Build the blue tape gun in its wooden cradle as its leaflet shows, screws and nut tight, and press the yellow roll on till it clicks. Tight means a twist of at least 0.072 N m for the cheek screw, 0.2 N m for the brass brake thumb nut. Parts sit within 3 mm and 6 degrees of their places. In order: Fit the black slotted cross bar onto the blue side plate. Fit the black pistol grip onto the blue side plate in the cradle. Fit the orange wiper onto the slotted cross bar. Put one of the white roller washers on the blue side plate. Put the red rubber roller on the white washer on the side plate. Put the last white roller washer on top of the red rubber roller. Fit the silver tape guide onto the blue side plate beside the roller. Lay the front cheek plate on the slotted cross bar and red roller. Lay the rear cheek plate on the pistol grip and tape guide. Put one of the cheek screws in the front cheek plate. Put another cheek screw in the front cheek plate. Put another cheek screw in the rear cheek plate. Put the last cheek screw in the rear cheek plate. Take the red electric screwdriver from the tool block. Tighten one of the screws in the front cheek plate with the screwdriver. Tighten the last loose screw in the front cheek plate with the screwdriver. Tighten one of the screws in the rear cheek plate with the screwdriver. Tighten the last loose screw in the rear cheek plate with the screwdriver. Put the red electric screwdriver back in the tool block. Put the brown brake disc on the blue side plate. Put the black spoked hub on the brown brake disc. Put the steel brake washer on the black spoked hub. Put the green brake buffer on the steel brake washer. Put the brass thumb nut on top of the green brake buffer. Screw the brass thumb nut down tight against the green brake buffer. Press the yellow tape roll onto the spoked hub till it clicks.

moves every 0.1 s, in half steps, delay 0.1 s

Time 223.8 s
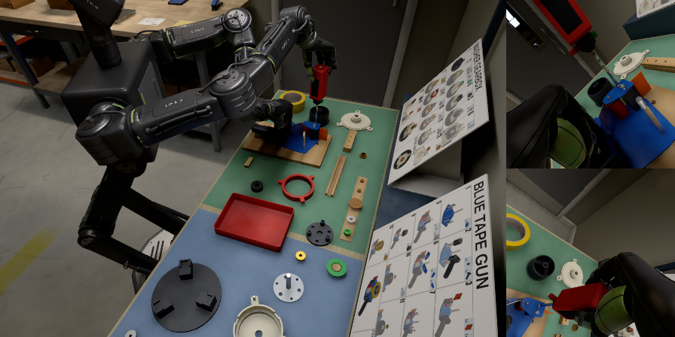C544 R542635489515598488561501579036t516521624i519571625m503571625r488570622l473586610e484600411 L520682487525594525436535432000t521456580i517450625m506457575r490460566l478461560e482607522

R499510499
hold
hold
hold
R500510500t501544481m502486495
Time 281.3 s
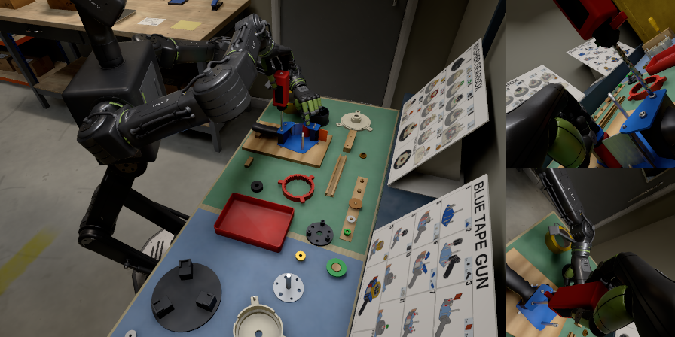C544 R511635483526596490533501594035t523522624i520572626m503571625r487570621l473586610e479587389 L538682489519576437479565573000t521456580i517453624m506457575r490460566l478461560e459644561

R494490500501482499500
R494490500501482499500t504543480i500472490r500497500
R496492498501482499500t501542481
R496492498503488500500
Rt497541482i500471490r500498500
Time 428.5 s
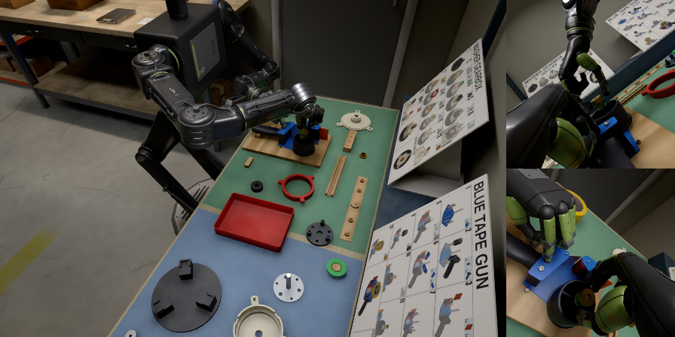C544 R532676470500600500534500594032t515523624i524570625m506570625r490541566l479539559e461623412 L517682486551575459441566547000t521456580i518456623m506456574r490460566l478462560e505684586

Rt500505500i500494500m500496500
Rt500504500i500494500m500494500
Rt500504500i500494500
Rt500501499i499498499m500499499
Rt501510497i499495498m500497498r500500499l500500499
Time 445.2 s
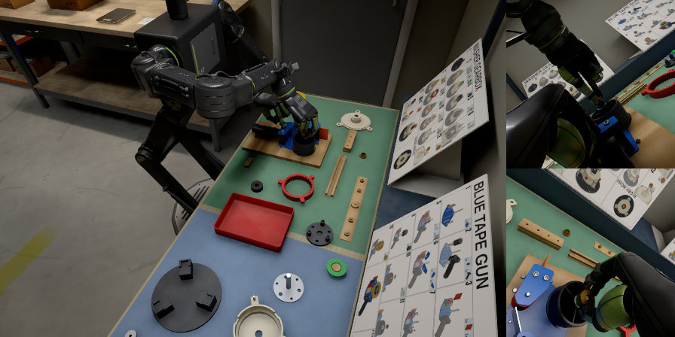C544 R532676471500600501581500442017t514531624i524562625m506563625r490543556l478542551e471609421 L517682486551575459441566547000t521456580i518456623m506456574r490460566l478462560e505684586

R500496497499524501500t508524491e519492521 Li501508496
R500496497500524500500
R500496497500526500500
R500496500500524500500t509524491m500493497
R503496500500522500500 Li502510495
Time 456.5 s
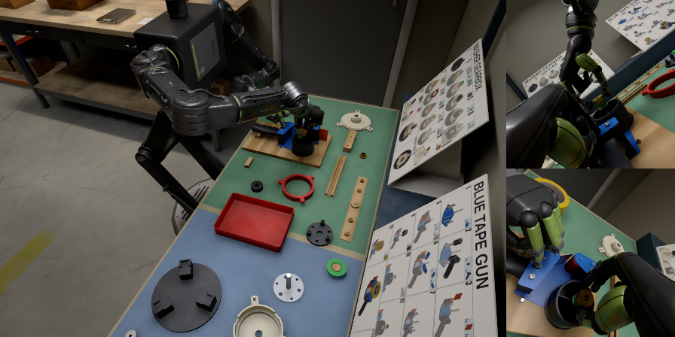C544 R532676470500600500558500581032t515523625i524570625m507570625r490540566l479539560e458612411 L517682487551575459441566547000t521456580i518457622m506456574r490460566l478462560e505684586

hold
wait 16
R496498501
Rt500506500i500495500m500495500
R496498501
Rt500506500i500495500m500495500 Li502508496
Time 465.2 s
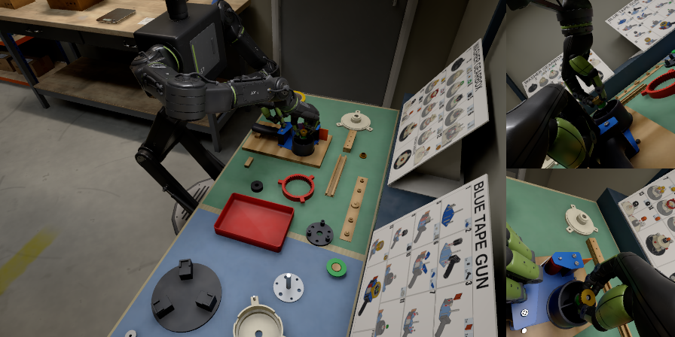C544 R531676470500600500594500535017t516530624i524562625m506563625r490543556l478541551e456603412 L517682486551575459441566547000t521456580i518456623m506456574r490460566l478462560e505684586

R500498500500518500500
R500498500499520499500
R500498500499520499500
R500498500500520500500
R501498499500518500500t507525491
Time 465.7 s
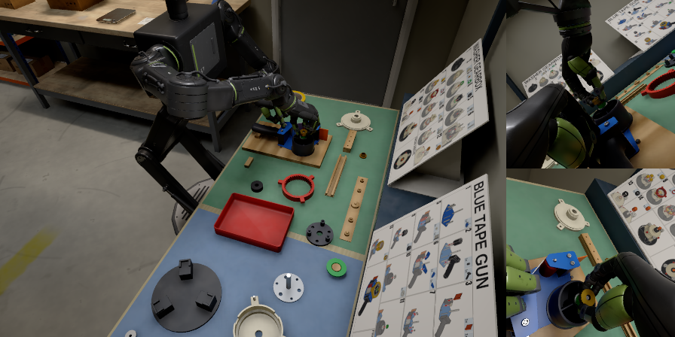C544 R531676470500600500598500521017t517530624i524562625m506563625r490543556l478541551e457602412 L517682486551575459441566547000t521456580i518456623m506456574r490460566l478462560e505684586

Rt501523491
R502498496t496521492
Rt491516494m499487494
R500498494500502500500
Rt490516494m500487494
hold
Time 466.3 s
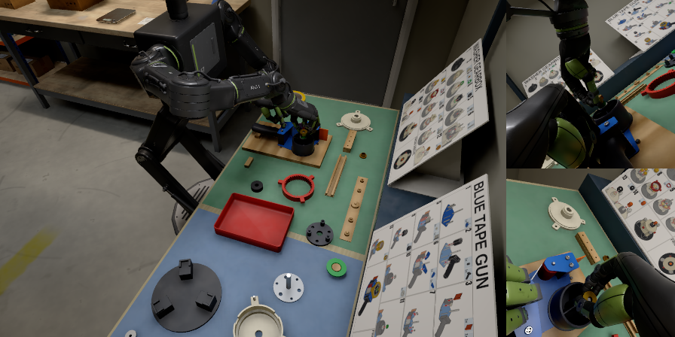C544 R531676471500600501599500515010t525536623i523559624m505562625r490543556l478541551e458603413 L516682487551575458441566547000t521456580i518456623m506456574r490460566l478462560e504684586

Rt489517493i499492497
hold
Rt488517493i499493497
hold
Rt487518493i499494498
hold
Rt486518492i499495498
R501498489
hold
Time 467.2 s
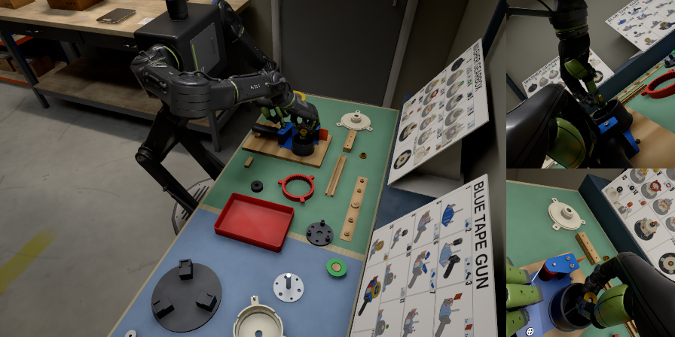C544 R531676472500600501599500515010t522535623i523557624m506563625r490543556l478541551e459603413 L516682487551575458441566547000t521456580i518456623m506456574r490460566l478462560e504684586

hold
hold
Rt486518492i500496499
hold
hold
hold
hold
Ri499498499
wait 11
Ri500498500m500486493
hold
hold
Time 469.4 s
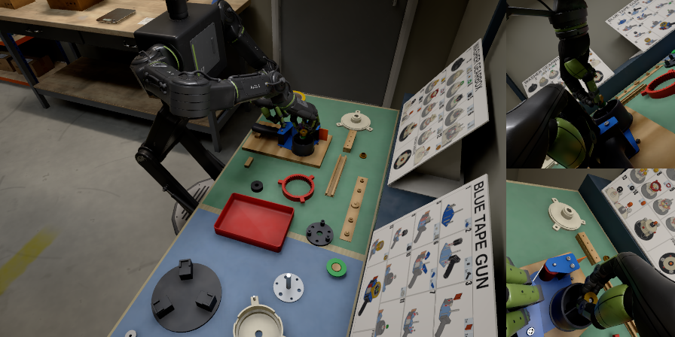C544 R531676472500600501599500515011t521535623i523557624m507563625r490543556l478541551e459603413 L516682487551575458441566547000t521456580i518456623m506456574r490460566l478462560e504684586

hold
hold
hold
hold
hold
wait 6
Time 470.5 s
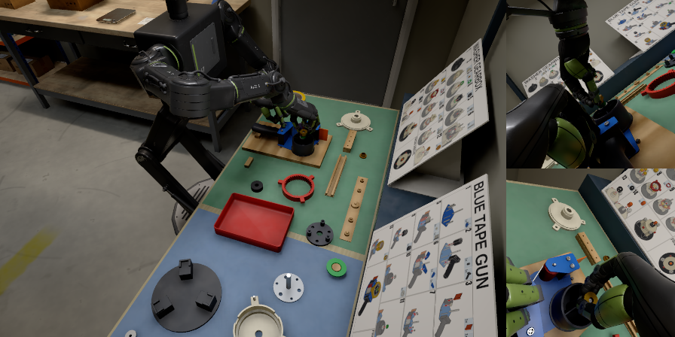C544 R531676472500600501599500515011t521535623i523557624m507563625r490543556l478541551e459603413 L516682487551575458441566547000t521456580i518456623m506456574r490460566l478462560e504684586

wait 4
Rt492515494i500499499m499488495
Rt495506498m500495498
Rt500499500i500501500m500501500
Rt499497500i500503501m500503500
Rt498495500i500505501m500505500
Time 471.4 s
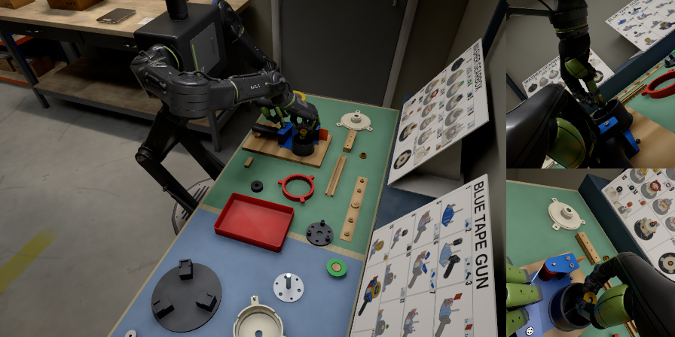C544 R531676472500600501599500515012t523534624i524558624m507564625r490543556l478541551e458603413 L516682487551575458441566547000t521456580i518456623m506456574r490460566l478462560e504684586

Rt494491500i500510500m500508500r500498503l500499503
Rt491491500i500511500m500504500r500498506
Rt492493500i500507500r500498506l501498504
R499500501499498501500t497498500i500502500m499499500r500500503l501499504
R499500501499482501500r500500502l501499504
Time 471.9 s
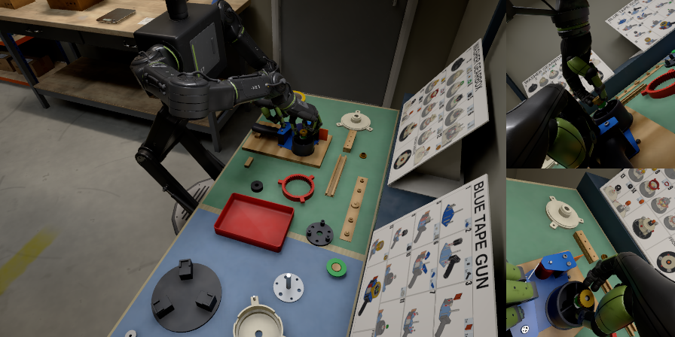C544 R531676470500600500599500514034t515523624i524571625m507571625r490540561l478540554e458603412 L517682487551575459441566547000t521456580i518457623m506456574r490460566l478462560e505684586

R499500501500462500500r500500502l500500504
R497498500500450500500r500500502l500500502
R499498499500446500500r500500502
R500498500500446500500r500500502
R500500500500450500500
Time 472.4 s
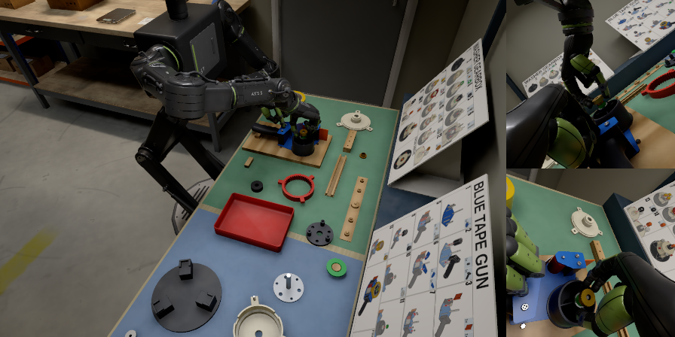C544 R531676470500600500588500547033t515523624i524571625m506570625r490540565l478539559e456602411 L517682487551575459441566547000t521456580i518457623m506456574r490460566l478462560e505684586

R500498503503460500500
R499498501501478501500
R499498501500492500500
R499500501
hold
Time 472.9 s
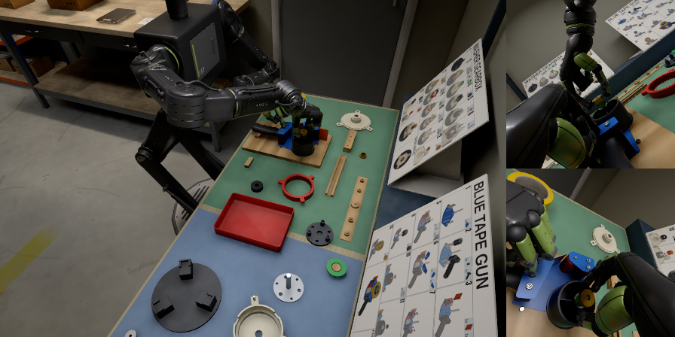C544 R531676470500600500571500570033t515523624i524571625m506570625r490540566l478539559e456607410 L517682487551575459441566547000t521456580i518457623m506456574r490460566l478462560e505684586

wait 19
Li502509496
hold
hold
hold
hold
Li502508496
hold
hold
Rt500504500i500497500m500495500
hold
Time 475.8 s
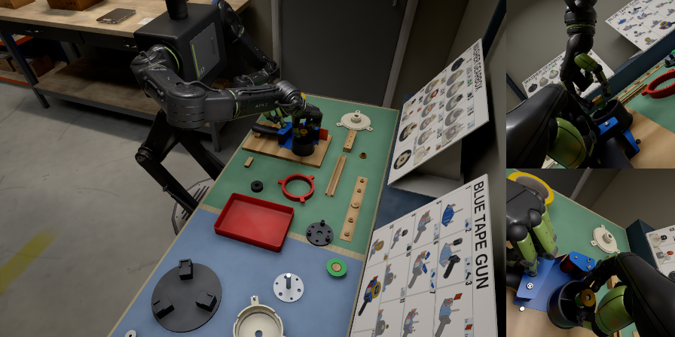C544 R531676470500600500571500570033t515523624i524571625m506570625r490540566l478539559e456607410 L517682486551575459441566547000t521456580i518457623m506456574r490460566l478462560e505684586

Ri500497500m500495500
Rt500503500i500497500m500495500
Ri500497500m500495500
Rt500503501i500497501m501500500
Ri500497501m500501500
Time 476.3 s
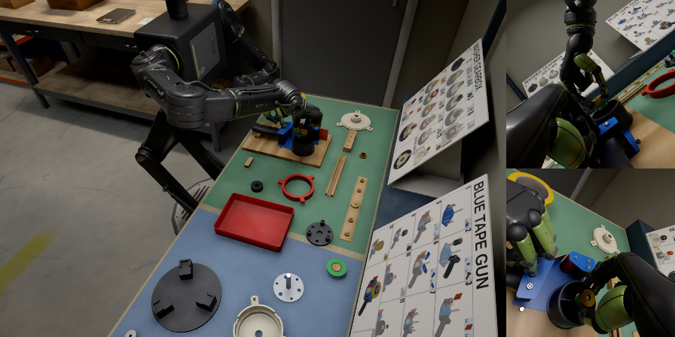C544 R531676470500600500571500570022t515528624i524565625m506564626r490540566l478539559e456607410 L517682486551575459441566547000t521456580i518457623m506456574r490460566l478462560e505684586

Rt500498500i500496500
Rt500501500i500498500m500499500
Rt501509497i499495498m500495498r500500499
Rt501516496i499493498m500492497r500500497l501500497
Rt501513497m500494498
R499498501500504500500t501514496i499493498m500493497r500500497
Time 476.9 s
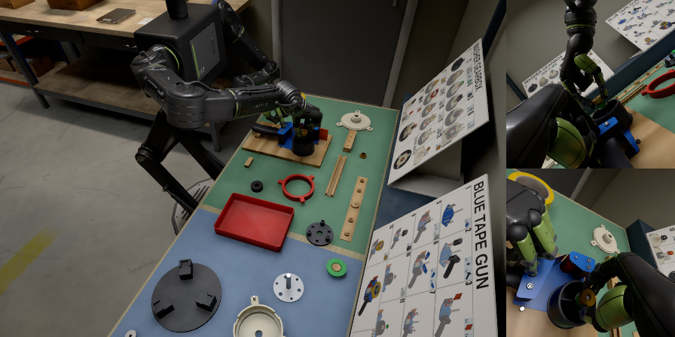C544 R531676470500600500571500570019t515530624i524563625m506563625r490540564l479539557e456607410 L517682486551575459441566547000t521456580i518457623m506456574r490460566l478462560e505684586

R499498501500510500500t502516495i498491497m499491497r500500497l501500498
R500498500500514500500r500500497l500500498e502480506
R500498500500516500500r500500497l500500498
R500498500499516499500t503519494i498491497m500490496r500500497l500500498
R500498500499516499500t504521493i498490497m500489495l500501498
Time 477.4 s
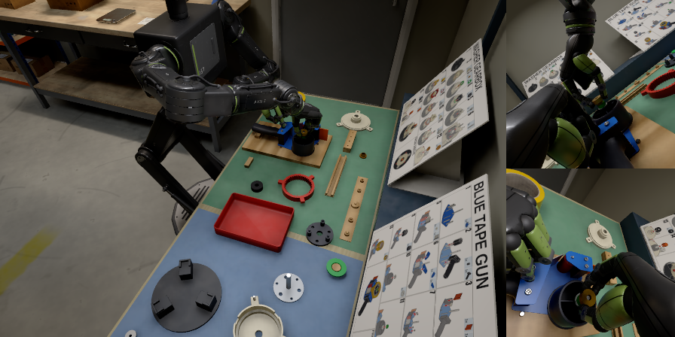C544 R531676470500600500579500561018t514530624i524562625m506563625r491540559l479539554e456603411 L517682487551575459441566547000t521456580i518456623m506456574r490460566l478462560e505684586

R501496499500516500500t504523492i498489496m500488495r499501498l500501498
R501496499500516500500
R500498500500514500500l500501499
R500498500500508500500t504523492r500501499
hold
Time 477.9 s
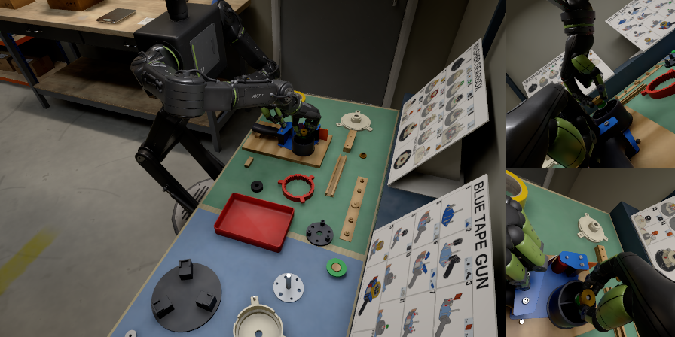C544 R531676470500600500586500551017t514530624i524562625m506563625r490541557l478541552e456601412 L517682487551575459441566547000t521456580i518456623m506456574r490460566l478462560e505684586

hold
Rt505523492r500502499l500501499
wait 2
R500498500500504500500
R500498500500508500500e502486506
R500498500500512500500e501486504
R500496500499512499500
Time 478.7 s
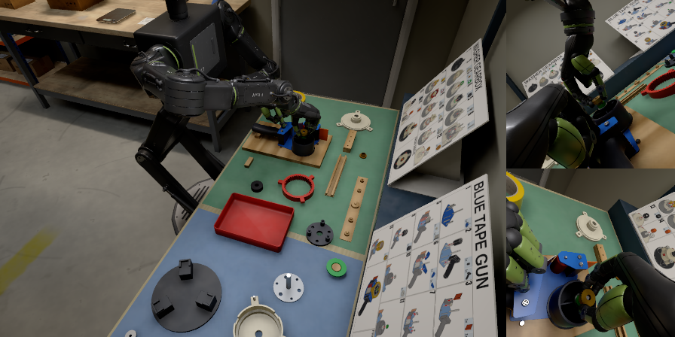C544 R531676470500600501588500548017t514531624i524562625m506563625r490543556l478542551e457599412 L517682486551575459441566547000t521456580i518456623m506456574r490460566l478462560e505684586

R500498500500508500500
R500498500500504500500
hold
hold
hold
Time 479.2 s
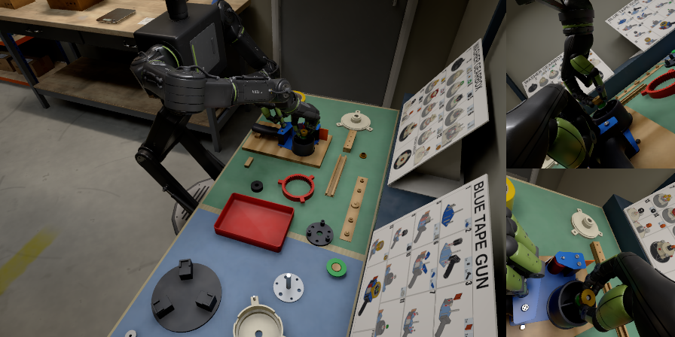C544 R531676470500600500590500543017t514531624i524562625m506563625r490543556l478542551e457599413 L517682486551575459441566547000t521456580i518456623m506456574r490460566l478462560e505684586

Rt506523492
hold
R500498500500502500500
R500498500500508500500
R500498500500512500500
R500498500500512500500
R501498499500510500500
hold
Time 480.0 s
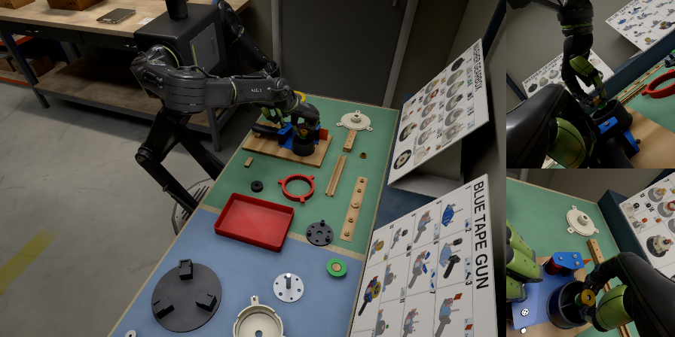C544 R531676470500600500593500536017t514531624i524562625m506563625r490543556l478542551e457599413 L517682486551575459441566547000t521456580i518456623m506456574r490460566l478462560e505684586

hold
Rt507524492m499489495
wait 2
R500498500500506500500
R500498500500510500500
R500498500499512501500
R500498500500512500500
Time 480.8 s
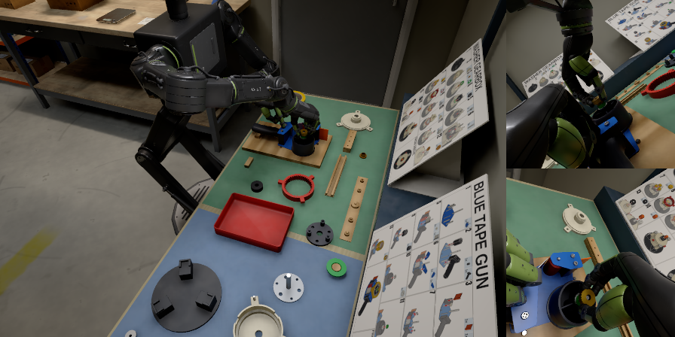C544 R531676470500600500595500532017t514531624i524562625m506562625r490543556l478542551e457599413 L517682486551575459441566547000t521456580i518456623m506456574r490460566l478462560e505684586

R500498500499508499500
hold
hold
hold
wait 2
R501498499500506500500t508524491
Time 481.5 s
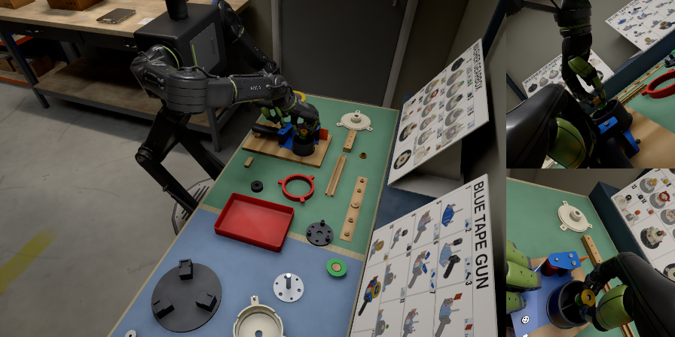C544 R531676470500600500596500527017t514531624i524562625m506563625r490543556l478542551e458600413 L517682486551575459441566547000t521456580i518456623m506456574r490460566l478462560e505684586

R501498499500512500500
R500498500500514500500
R500498500500512500500
hold
hold
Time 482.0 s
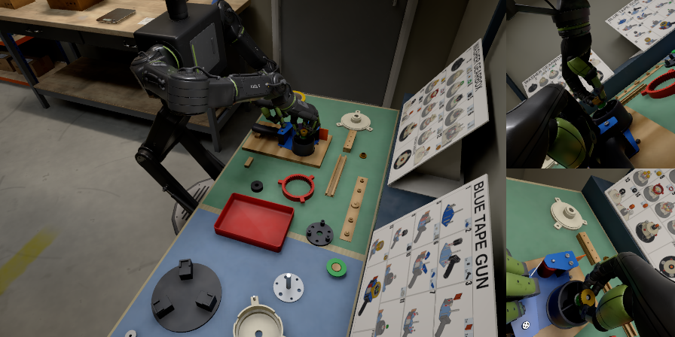C544 R531676470500600500598500519017t513531624i524562625m506563625r490543556l478542551e458600413 L517682486551575459441566547000t521456580i518456623m506456574r490460566l478462560e505684586

R500498500500502500500
hold
Rt510524491
hold
R500498500500502500500
R500498500500506500500
R500498500500510500500e504494504
hold
R500498500500504500500
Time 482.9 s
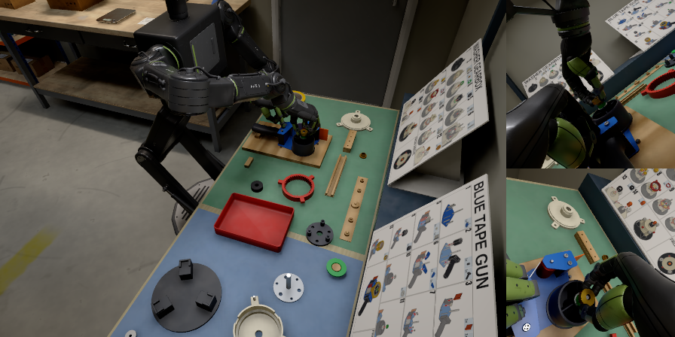C544 R531676470500600500599500515017t514531624i525562625m506562625r490543556l478542551e459600414 L517682486551575459441566547000t521456580i518456623m506456574r490460566l478462560e505684586

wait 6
Rt511528488i497485495m500487494
Rt511532485i496483494m500485493
R501498501500506500500
R501496501500510500500t511532485i496482493
R500496503500512500500m499487494
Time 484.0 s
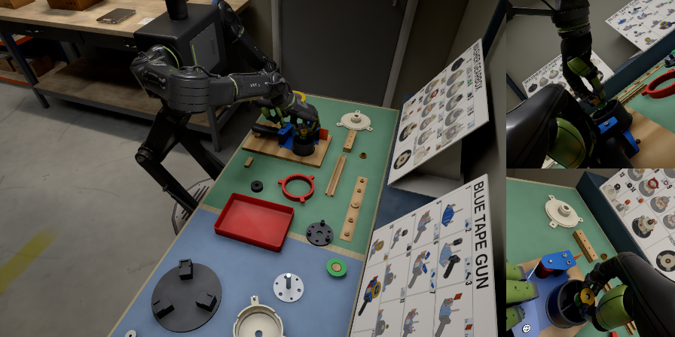C544 R531676470500600500599500511016t515532624i524564626m506560624r490543556l478542551e459600414 L517682486551575459441566547000t521456580i518456623m506456574r490460566l478462560e505684586

R500498506500512500500
R500498506
Rt509532485i496480492m500490495
hold
Ri495478492m500494497
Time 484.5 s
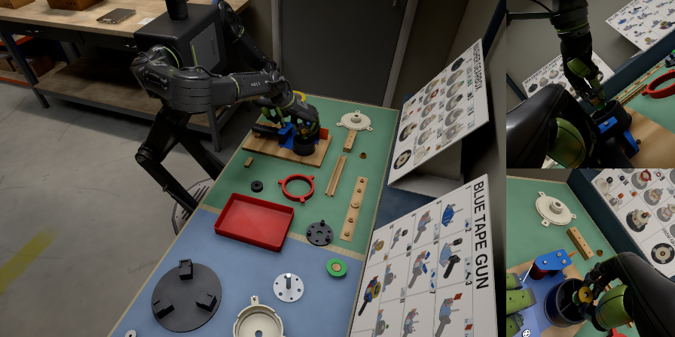C544 R531676469500600500600500505013t516533624i525565626m505557623r490543556l478542551e459600414 L517682486551575459441566547000t521456580i518456623m506456574r490460566l478462560e505684586

hold
hold
hold
Rt506521492i498485495m500496498
Rt501505499i500496499m500499500
Rt500498500i500501500m500501500
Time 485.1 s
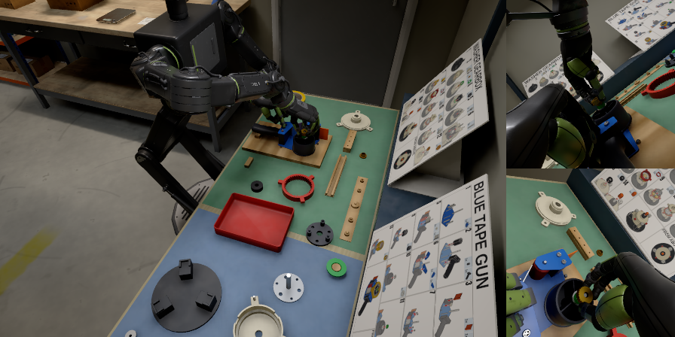C544 R531676469500600500600500505014t516533624i524566626m505557623r490543556l478542551e459600414 L517682486551575459441566547000t521456580i518456623m506456574r490460566l478462560e505684586

Rt500497500i499504500m500503500
Rt501493500i499506500m500507500r500500501l500500501
Rt501492500i500506499m501511501r500498504l500498504
Rt500494500i500501499m501512501r500499503l500499503
Rt499498500m501506501r500498506l500499504
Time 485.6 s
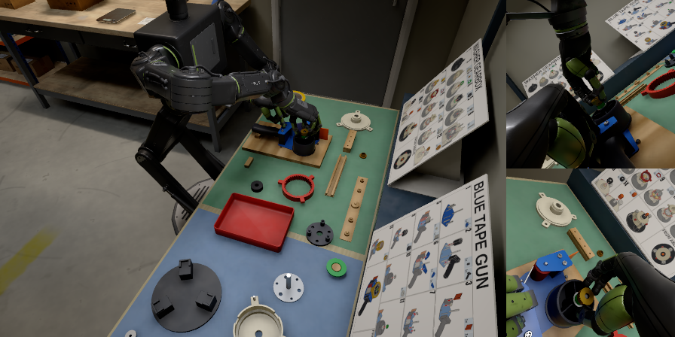C544 R531676470500600500600500505031t516524624i523572625m505567624r490542558l478541553e460600414 L517682486551575459441566547000t521456580i518456623m506456574r490460566l478462560e505684586

Rm501501501r500500504l500500503
Rr500500504l501498504
Rr500500502
Rr500500502l501499503
Rr500500502
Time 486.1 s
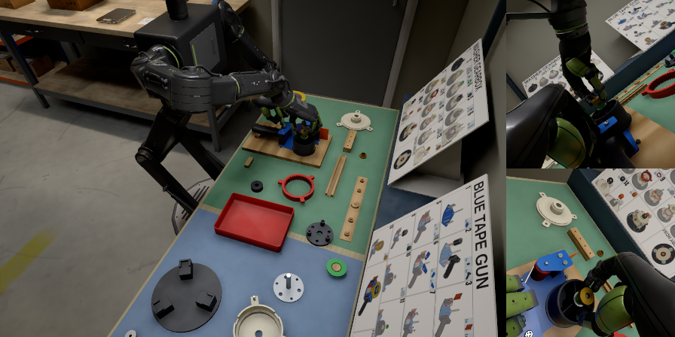C544 R531676470500600500600500505033t515523624i523571625m506570625r490541564l478539558e460600414 L517682486551575459441566547000t521456580i518456623m506456574r490460566l478462560e505684586

Rr500499501
Rr500499501 Li502510495
hold
hold
hold
hold
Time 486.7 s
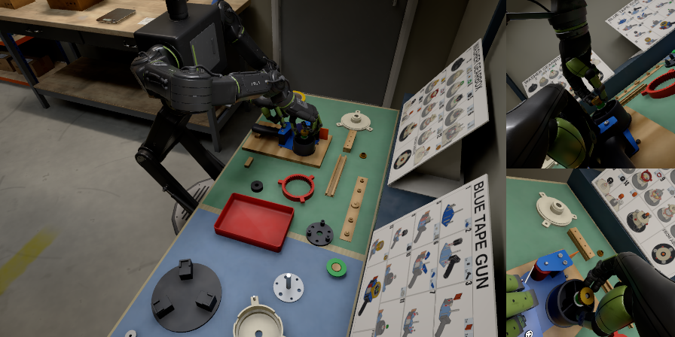C544 R531676470500600500600500505033t515523624i523571625m506570625r490540566l479539560e460600414 L517682486551575459441566547000t521456580i518455623m506456574r490460566l478462560e505684586

hold
hold
hold
hold
R499498501500484500500
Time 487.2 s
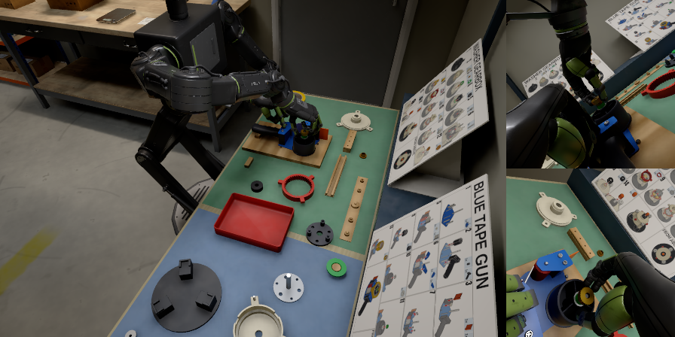C544 R531676470500600500600500505033t515523624i523571625m506570625r490540566l479539560e460600414 L517682486551575459441566547000t521456580i518456623m506456574r490460566l478462560e505684586

R500498503500464500500
R500500503500450503500
R500498503500442503500
R500498503500448500500e493490498
R501498501501460499500
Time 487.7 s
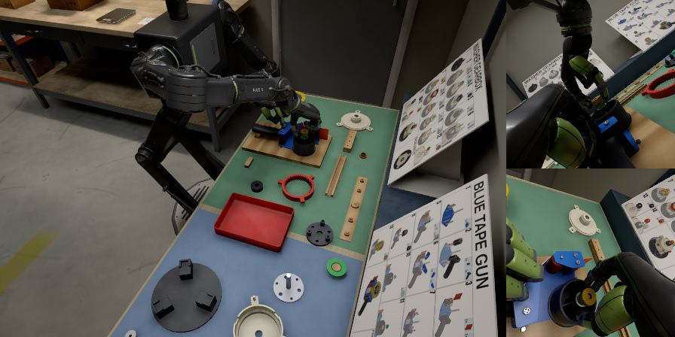C544 R531676471499600500590501543033t515523624i523571625m506570625r490540566l479539560e458599413 L517682486551575459441566547000t521456580i518455623m506456574r490460566l478462560e505684586

R501498501501476499500
R499498501
hold
hold
hold
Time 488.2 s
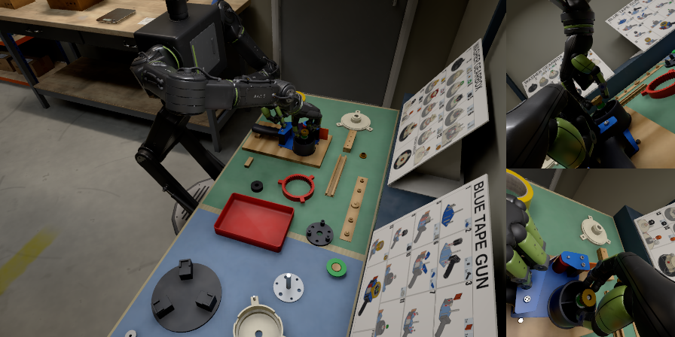C544 R532676471500600500583500556033t515523624i523571625m506570625r490540566l479539560e457600413 L517682486551575459441566547000t521456580i518455623m506456574r490460566l478462560e505684586

hold
R500498500
R503498500t500504500i500496500m500495500
hold
Rt500504500i500496500m500495500
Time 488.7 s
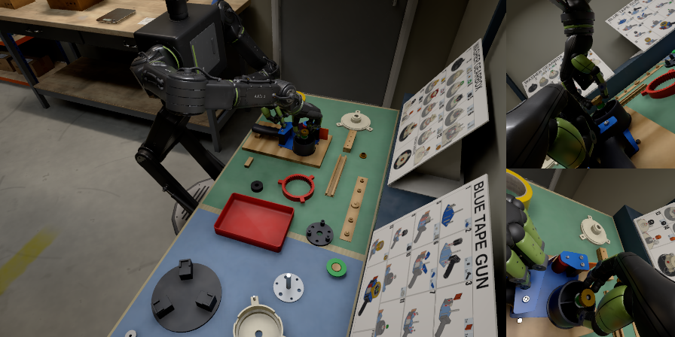C544 R532676471500600500583500556029t515525624i523569625m506568625r490540566l479539560e457600413 L517682486551575459441566547000t521456580i518455623m506456574r490460566l478462560e505684586

Rt500503500i500496500m500495500
Rt500503500i500496500m500495500
Rt500503500i500496500m500501500
Rt500498500i500496500m500501499
Rt500506498i500498499m500495498
Rt502519494i499492497m499488496r500500498l500500498
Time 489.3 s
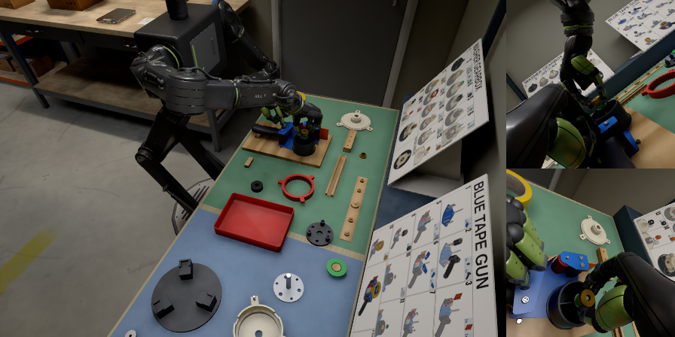C544 R532676471500600500583500556022t515528624i524563626m506565625r490540566l479539560e457600413 L517682486551575459441566547000t521456580i518455623m506456574r490460566l478462560e505684586

Rt502526491i498488496m499486495r500500497l501500497
Rt502524492r500500497
R499496501500506500500r500500497l501501497
R499496501500512500500r500500497
R499498501499514499500r500500497l500500498
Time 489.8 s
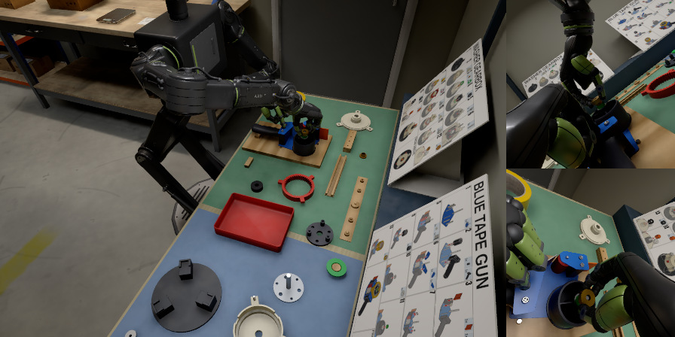C544 R532676471500600500584500554017t516530624i523562625m506562625r490540563l479539556e457599413 L517682486551575459441566547000t521456580i518456623m506456574r490460566l478462560e505684586

R499498501499512499500r500500497l500500498e504484507
R500496500500508500500
Rr500501497l500501498
hold
Rt504527490i498487495m500486494l500501498
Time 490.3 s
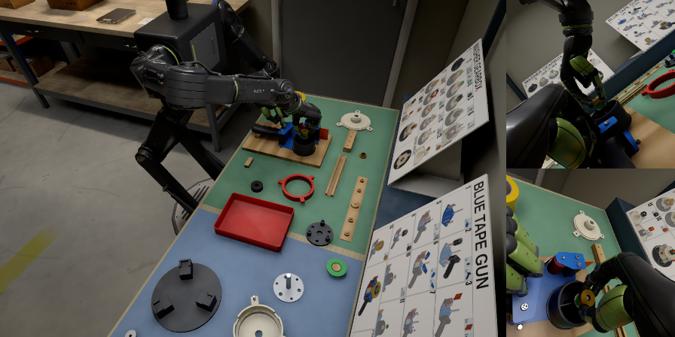C544 R532676471500600500589500546017t514530624i524562625m506562625r491540558l479540553e458597414 L517682486551575458441566547000t521456580i518455623m506456574r490460566l478462560e505684586

Rt504530488i498486495m500485493r499501499
Rt503523492i498489496m500488495l500501499
Rr499501499
R499496501r500502499
hold
hold
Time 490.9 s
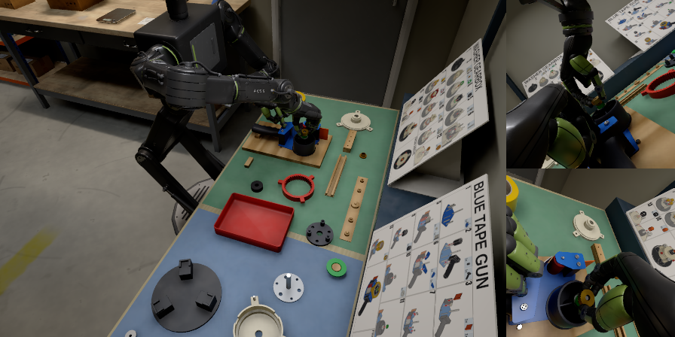C544 R532676470500600500589500546017t515530624i524562625m507562625r490542556l478542551e458597414 L517682486551575459441566547000t521456580i518455623m506456574r490460566l478462560e505684586

hold
hold
hold
hold
R499496501500506500500
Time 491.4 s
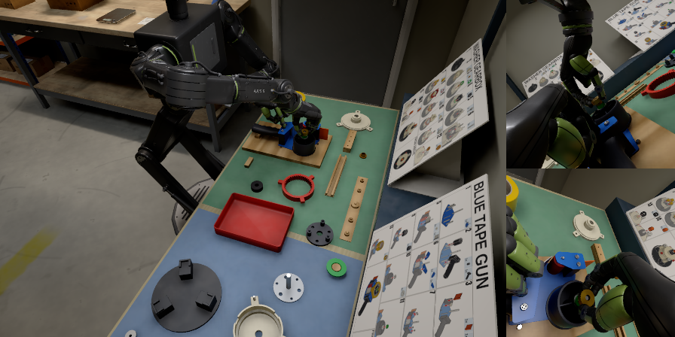C544 R532676470500600500589500546017t515530624i524562625m507562625r490543556l478542551e458597414 L517682486551575459441566547000t521456580i518455623m506456574r490460566l478462560e505684586

R499496501500512500500
R499496501500514500500
R499496501500512500500t505523491m499487494
R499496501500508500500t505525490m498486493
Rt506528488i498487495m498484492
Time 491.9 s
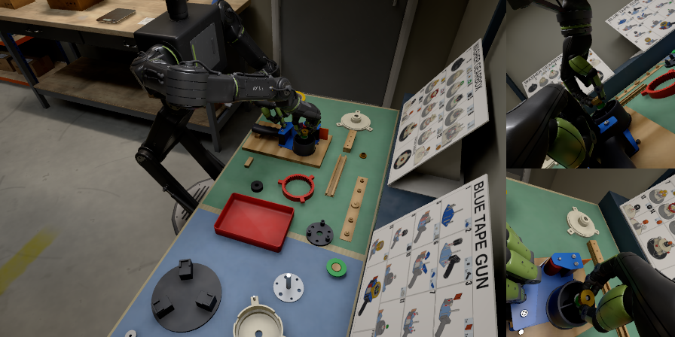C544 R532676471500600500593500538017t514530624i524562625m507562625r490543556l478542551e458596414 L517682486551575459441566547000t521456580i518455623m506456574r490460566l478462560e505684586

Rt507531486i497485494m499483491
Rt507533485m500483491
hold
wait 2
R500496503500506500500
R500496503500512500500
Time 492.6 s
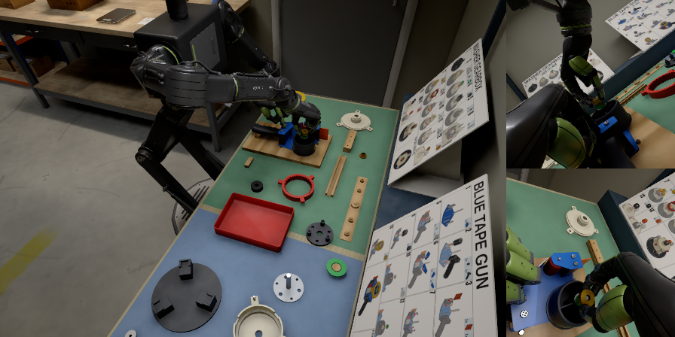C544 R532676470500600500593500537016t514531624i524562625m507562625r490543556l478542551e458597414 L517682486551575459441566547000t521456580i518456623m506456574r490460566l478462560e505684586

R500496503499514499500
R499496501499514499500
hold
Rt510533485m499482491
hold
